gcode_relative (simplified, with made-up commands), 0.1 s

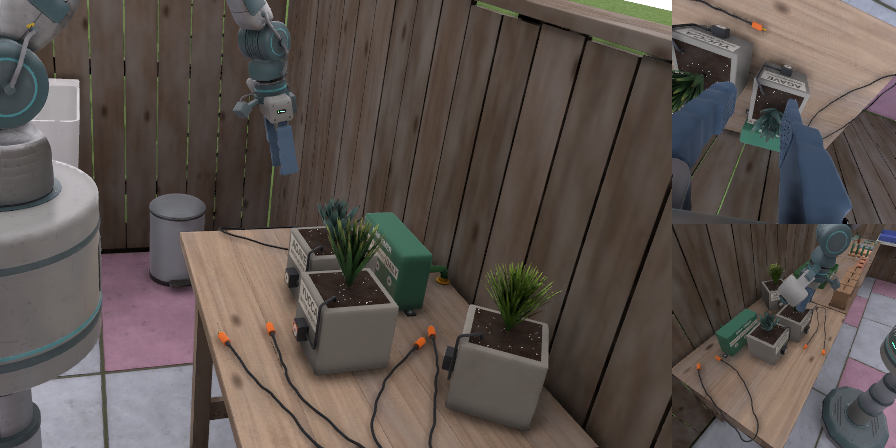R 572 72 1168, 21 -5 -98, 21 98 -1, 52. Base. Camera -113 -1054 1646, 55 72 -42, 82 -55 12

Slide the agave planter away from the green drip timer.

G91 G1 X2.5 Y5.2 Z-0.7
